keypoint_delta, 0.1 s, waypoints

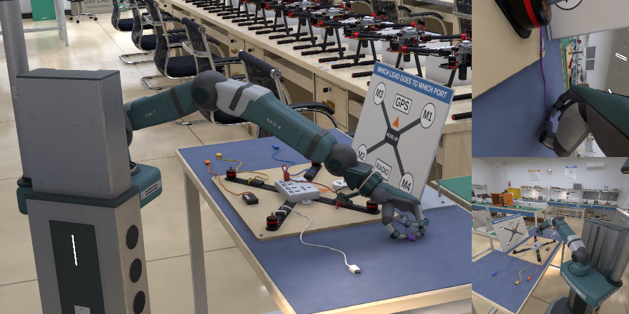R 348 704 1553, 16 75 -64, 98 -3 22, 2, tips 17 34 106, 19 59 107, 7 43 66. Base. Camera 705, -2 30 95, 100 6 0

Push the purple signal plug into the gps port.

R498499501507499500498499499t503514492i502486492m500500499 B500500500
